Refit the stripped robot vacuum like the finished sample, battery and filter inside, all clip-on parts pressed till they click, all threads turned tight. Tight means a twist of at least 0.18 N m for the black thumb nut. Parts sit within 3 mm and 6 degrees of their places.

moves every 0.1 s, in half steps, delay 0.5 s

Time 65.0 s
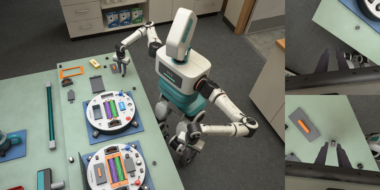C550 R457852602500600500592500460030e514777652 L558812398500600500415500553025e630762411

hold
hold
R500500500501500502470
Re504510499
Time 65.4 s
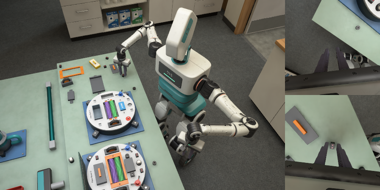C550 R458858602500600500591500459030e513777652 L558812398500600500415500553025e630762412

hold
hold
hold
hold
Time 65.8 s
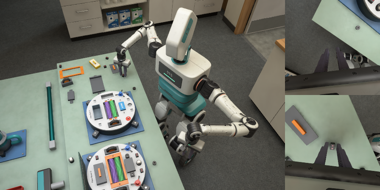C550 R458858602500600500591500459030e513777652 L558812398500600500415500553025e630762411

R500496500
R500482500
R500466500
R500450500
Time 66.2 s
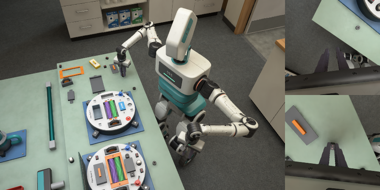C550 R458859602500600500591501459015e514778652 L558812398500600500415500553025e630762411

R500440500
R500450500e503502501
R500468500e500504500
R500486500e497502499
hold
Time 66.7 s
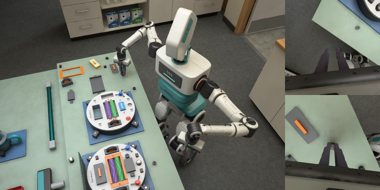C550 R458853602499600500591501459015e515777652 L558812398500600500415500553025e630762411

hold
hold
R488490474499494498500
R474478445499488498500
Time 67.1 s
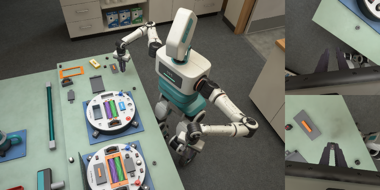C550 R458844602499600500591501459015e515777652 L558812398500600500415500553025e630762411

R467472421500484500500
R470472407500482500500e389490470
R479472402500482500500
R488472398498482501500
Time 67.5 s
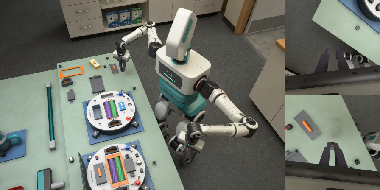C550 R457843600500600500592500461015e512777652 L558812399500600500415500553025e630762411

R500472397498482501500
R510472398498484501500
R517474398497484499500
R525476400499484498500
